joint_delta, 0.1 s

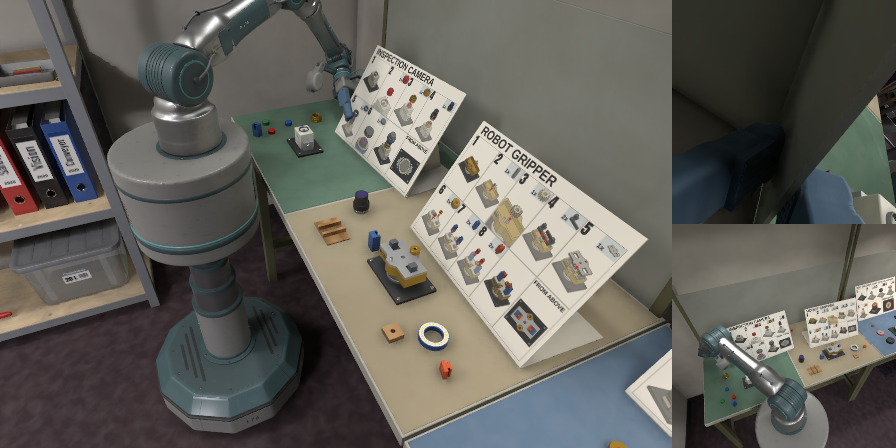R joints -31 68 72 -38 93 -60, 545 127 68, -24 -86 -46, -87 -3 50, 2. Torso joints 255. Base. Camera -60 -1055 706, 33 70 -63, 91 -42 0

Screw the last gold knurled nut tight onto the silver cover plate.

R499496509504498503498 B500500500
